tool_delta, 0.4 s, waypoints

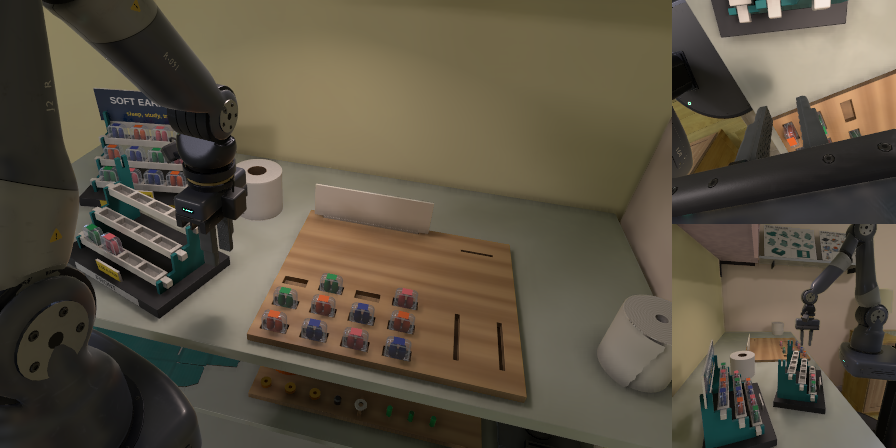R -157 451 556, -1 100 0, 36 0 93, 29. Base. Camera 1320, 3 58 82, 100 -5 0

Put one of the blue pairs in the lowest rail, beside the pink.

R344494526500499486500
